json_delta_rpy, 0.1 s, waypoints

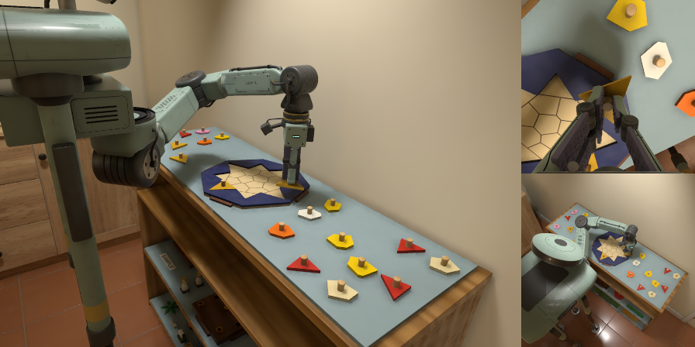R 608 -105 85, 1 0 -100, -56 -83 0, 11. Base. Camera 71 -745 457, 52 75 -41, 84 -55 5

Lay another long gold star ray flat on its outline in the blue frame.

{"arm": {"position": {"x": -14.0, "y": 29.1, "z": -2.0}, "rotation": {"roll": 0.4, "pitch": 0.6, "yaw": -8.5}, "grip": 0.00}, "base": {"forward": -0.4, "left": 0.0, "turn_left": 0.0}}
